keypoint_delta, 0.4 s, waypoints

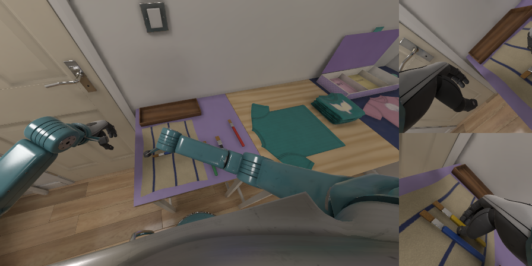R -139 554 323, 0 100 0, -27 0 96, 12, tips 15 33 125, 21 60 125, 4 60 125. L -353 456 285, 0 100 0, 21 0 -98, 44, tips 15 -18 124, 21 -77 125, 4 -77 125. Base. Camera 569, 0 82 58, 100 0 0

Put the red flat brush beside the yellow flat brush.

R500500500502500494498500505t500497500i500503500m500503500 L500500499501500498500499507t500500500i500500500m500500500 B500500500
